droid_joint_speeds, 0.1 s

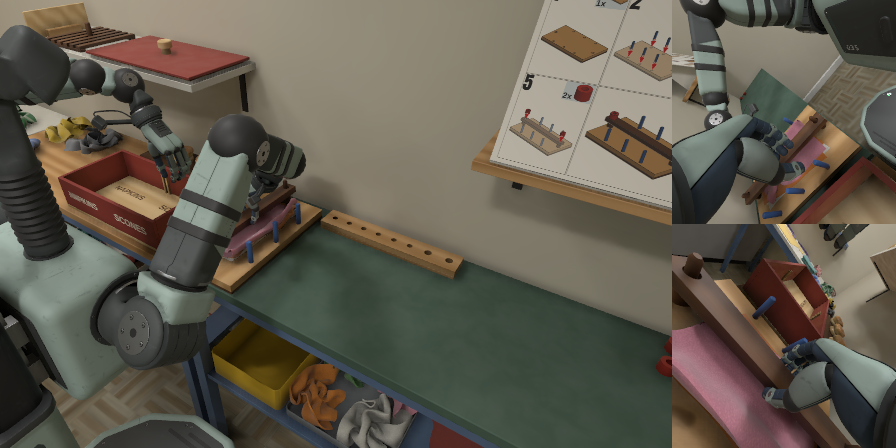R joints 142 0 13 94 -37 -37 -55, 475 -3 63, 0 1 -100, -2 100 1, 32, tips 13 20 104, 18 65 105, 4 65 104, -10 64 101. L joints 156 46 55 114 34 -55 -80, 367 109 195, -1 -1 -100, 0 100 -1, 20, tips 13 -22 105, 17 -56 105, 4 -55 105, -10 -56 102. Torso joints 523. Base. Camera -174 -667 694, 69 43 -58, 54 -84 2

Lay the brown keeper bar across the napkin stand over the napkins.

[0.06, 0.01, 0.03, 0.00, 0.00, -0.05, 0.05, 0.58, -0.001, -0.019, 0.001, 0.001, 0.016, 0.000, 0.000, 0.014, -0.001, 0.000, 0.015, -0.001, 0.00, 0.01, 0.00, 0.01, 0.00, 0.00, 0.00, 0.75, 0.000, 0.000, 0.000, 0.000, 0.000, 0.000, 0.000, 0.000, 0.000, 0.000, 0.000, 0.000, 0.000, 0.000, 0.000, 0.00]
